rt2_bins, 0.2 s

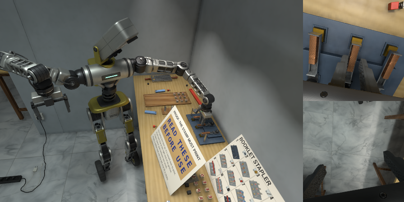R 317 -340 421, 0 0 -100, 0 100 0, 110. L 427 532 70, -1 0 -100, -95 31 0, 22. Base. Camera 1068 -269 1009, -67 39 -63, 48 88 4

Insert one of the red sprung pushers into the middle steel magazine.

0 128 128 128 128 128 128 0 120 118 132 128 128 128 204 128 128 128
